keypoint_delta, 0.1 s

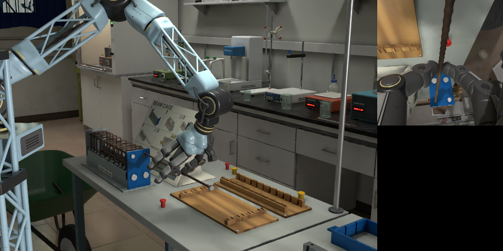R -24 487 1454, -37 86 34, -82 -13 -55, 1, tips 0 -13 175, 30 100 175, 0 11 177, -30 100 175. Base. Camera 621, 0 23 97, 100 0 0

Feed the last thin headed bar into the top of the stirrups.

R496499511496499496504500501t500520490i500500500m500470483r500500500
